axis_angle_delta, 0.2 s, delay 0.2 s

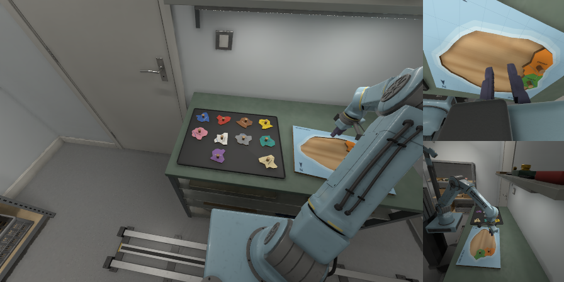R 545 -302 86, 0 0 -100, 39 -92 0, 22. Base. Camera 14 194 637, 61 8 -79, 13 -99 0

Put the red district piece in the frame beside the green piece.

position: 1.7 9.8 0.0; rotation: 0.06 0.02 1.00 4.7
